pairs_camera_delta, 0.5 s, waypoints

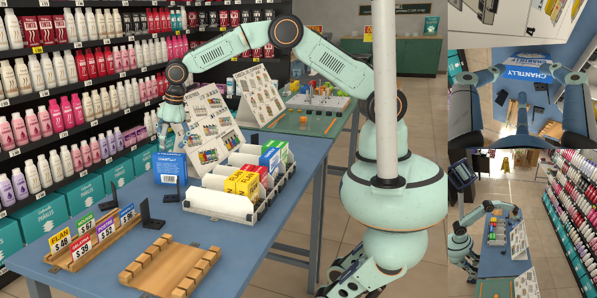R -188 -18 1271, -17 90 40, 71 39 -59, 65, tips 0 -40 146, 35 20 146, -35 20 146. Base. Camera 565, -3 -94 -35

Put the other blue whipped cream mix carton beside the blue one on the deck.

position x=+5 y=+41 z=+16 rotation rx=-0.6 ry=-0.1 rz=+0.3 grip=-1 thumb thumb_x=+0 thumb_y=+0 thumb_z=+0 index index_x=+0 index_y=+0 index_z=+0 middle middle_x=+0 middle_y=+0 middle_z=+0 | base forward=+0 left=+0 turn_left=+0.0
